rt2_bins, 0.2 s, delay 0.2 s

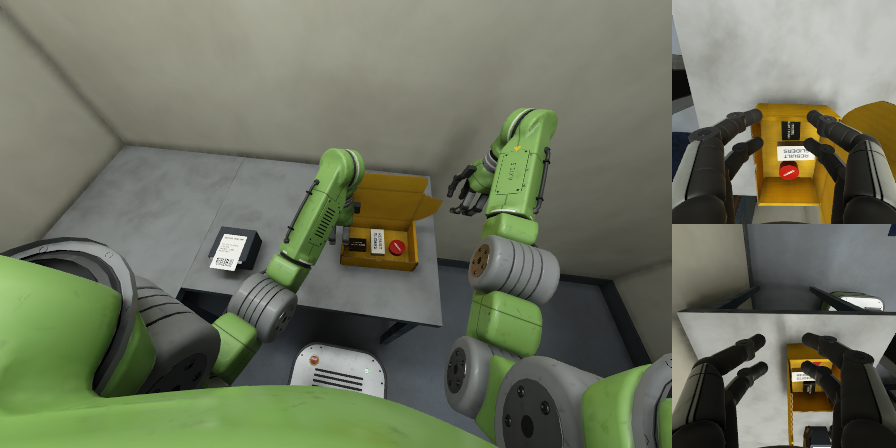R 587 -266 177, -1 14 -99, -100 -8 0, 40, tips 19 -28 147, 18 28 147, -18 28 147, -18 -28 147. L 461 61 130, 1 -1 -100, 100 7 1, 49, tips 18 33 147, 18 -32 147, -18 -32 147, -18 33 147. Base. Head 10 58. Camera 102 10 746, 52 9 -85, 17 -98 0

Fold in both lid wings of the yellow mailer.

0 128 128 128 128 128 128 174 128 128 128 128 128 128 128 128 128 128 128 128 154 151 141 116 127 128 155 128 128 128 128 128 128 128 128 128 128 128 128 128 128 128 128 128
